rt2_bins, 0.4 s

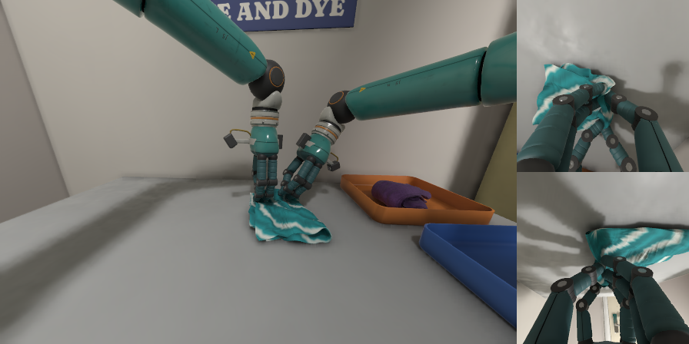R 578 -17 43, -25 54 -81, -93 -38 4, 0, tips 0 -7 147, 12 5 148, -12 5 148. L 553 41 45, -8 4 -100, 92 39 -6, 0, tips 0 9 146, 12 -5 148, -12 -6 148. Base. Head 6 17. Camera 195 9 206, 95 10 -29, 10 -99 0

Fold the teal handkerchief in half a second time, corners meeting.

0 138 132 116 128 128 128 255 128 128 128 128 128 128 128 128 128 138 132 117 128 128 128 255 128 128 128 128 128 128 128 128 128 128 128 128 128 128
